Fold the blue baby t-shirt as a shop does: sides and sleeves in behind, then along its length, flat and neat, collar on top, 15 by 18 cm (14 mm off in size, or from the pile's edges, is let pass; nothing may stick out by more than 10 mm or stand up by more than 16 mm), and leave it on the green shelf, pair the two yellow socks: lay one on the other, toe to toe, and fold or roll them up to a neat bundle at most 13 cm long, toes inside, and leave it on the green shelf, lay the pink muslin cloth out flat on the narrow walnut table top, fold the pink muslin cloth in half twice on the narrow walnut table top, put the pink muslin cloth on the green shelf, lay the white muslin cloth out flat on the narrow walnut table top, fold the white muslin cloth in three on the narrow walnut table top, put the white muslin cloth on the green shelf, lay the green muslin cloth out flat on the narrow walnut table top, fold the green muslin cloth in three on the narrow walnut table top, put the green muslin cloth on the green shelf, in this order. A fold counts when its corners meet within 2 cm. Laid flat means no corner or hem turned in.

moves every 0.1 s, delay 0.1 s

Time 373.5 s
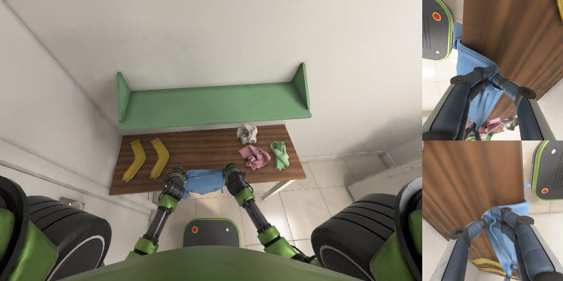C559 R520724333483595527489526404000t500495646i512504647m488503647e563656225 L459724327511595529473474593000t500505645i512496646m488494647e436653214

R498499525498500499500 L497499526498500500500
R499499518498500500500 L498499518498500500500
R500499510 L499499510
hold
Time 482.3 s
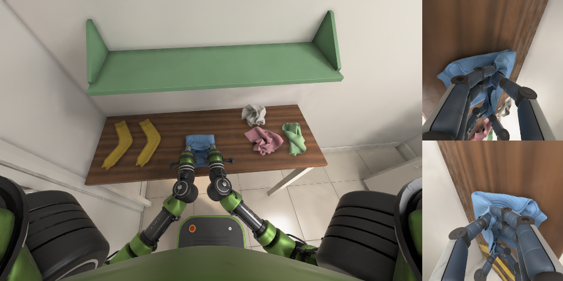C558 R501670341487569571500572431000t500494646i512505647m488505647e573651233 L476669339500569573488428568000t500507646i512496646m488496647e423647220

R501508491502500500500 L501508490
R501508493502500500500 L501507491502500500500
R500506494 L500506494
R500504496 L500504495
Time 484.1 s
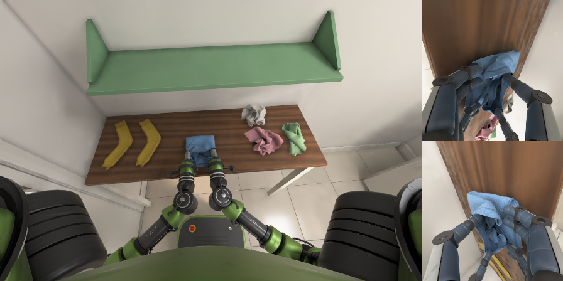C558 R502670334487567573500574433035t500473645i512526647m488525646e579650231 L477670331500567575488426566035t500527645i512475646m488474646e416645219

R501496494t500505499i500495499m500496499 L500496494
R501496493t500505499m500496499 L500496493
R501497492t500499500i500501500m500501500 L500497492
R501497491 L501497491
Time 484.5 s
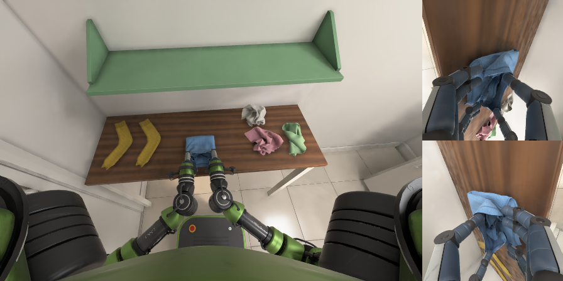C558 R502669332487567573500574433028t500477645i512522646m488522646e581650231 L477669329500567575488426566035t500526645i512475646m488474646e414644219

R501494490m500503501 L501494489
R501491489 L501491488
R501488488 L501488488
R502487488 L501487488
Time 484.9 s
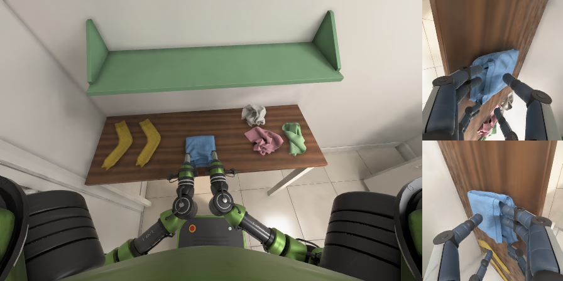C558 R502668329487567573500574433034t500474645i512525646m488525647e583649231 L477667326500567575488426566035t500526645i512475646m488474646e410643220

R501490491 L501490491
R501494494
hold
hold
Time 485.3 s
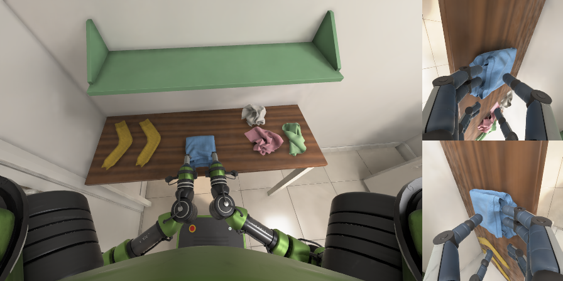C558 R503665326487567573500574433034t500474645i512525646m488525647e585648231 L477665324500567575488426566035t500526645i512475646m488474646e408643221

hold
L500499500
R500495500e500495500 L500495500e500495501
R500487500e500487500 L500487500e500487501
R500477500e499479500 L500477499e500479501
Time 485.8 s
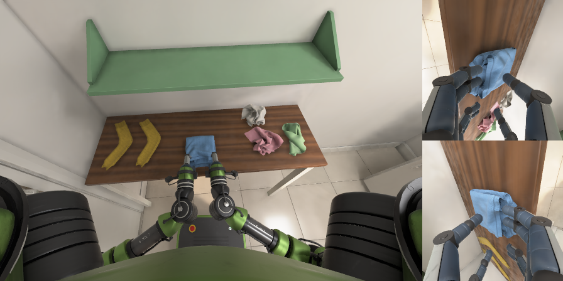C558 R503663326487567573500574433034t500474645i512525646m488525647e585647231 L477663324500567575488426566035t500526645i512475646m488474646e409641221

R500469500e499474500 L500469499e500475501
R500467499e499473500 L500467499e500473501
R500469499e500473500 L500469500e501473501
R500472499e500473500 L500472500e501473501
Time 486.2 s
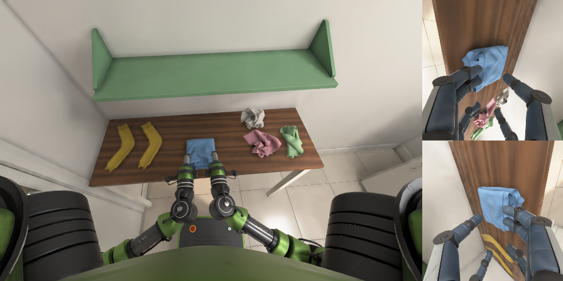C558 R505663327488567574499574433034t500474645i512525646m488525647e586649232 L479663325501567574489426566035t500526645i512475646m488474646e410643223

R500476500e500472500 L500476500e500473501
R500483500e501476500 L500483499e500476501
hold
hold
